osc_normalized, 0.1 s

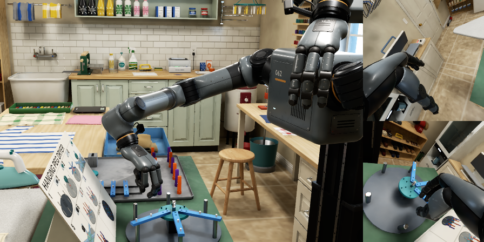R 542 -59 123, -2 1 -100, -49 87 2, 24, tips 16 27 123, 25 67 125, 6 67 124, -13 40 65. L 361 397 480, -1 0 -100, -73 -69 0, 96, tips 17 13 122, 29 -106 123, 6 -107 125, -18 -107 121. Base. Camera 808 1005 605, -32 -92 -24, -95 32 2

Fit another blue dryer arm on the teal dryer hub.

[0.004, -0.141, 0.008, 0.003, -0.004, 0.103, 0.51, 0.006, 0.002, 0.000, 0.000, 0.000, 0.000, 0.000, 0.000, 0.000, 0.001, 0.000, 0.006, 0.000, 0.000, 0.000, 0.000, 0.000, 0.000, -1.00, 0.000, 0.000, 0.000, 0.000, 0.000, 0.000, 0.000, 0.000, 0.000, 0.000, 0.000, 0.000, 0.000, 0.000, 0.000]
